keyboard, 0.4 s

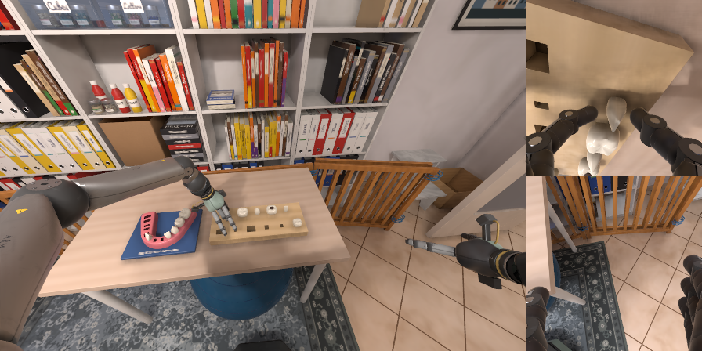R 505 483 255, 9 73 67, 100 -5 -8, 126, tips 0 -75 145, 23 74 147, 0 74 147, -23 74 147. L -160 648 489, 36 93 11, -30 1 95, 31, tips 0 25 145, 23 -101 130, 0 -24 146, -23 -103 129. Base. Camera 1445, 0 66 75, 100 0 0

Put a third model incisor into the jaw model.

L> f4 x13 thumb 0 -5 0 middle 0 5 0
